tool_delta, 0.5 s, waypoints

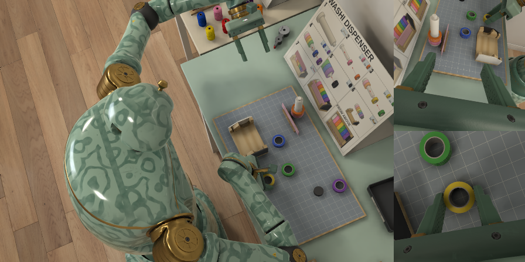R 28 1444 455, 45 89 10, 21 0 -98, 41. L 14 1271 818, 30 57 -77, -93 -1 -37, 66. Base. Camera 1469, -12 91 40, 99 13 0

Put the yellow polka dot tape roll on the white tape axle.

R519486488499501500486 L499499501 B500500501
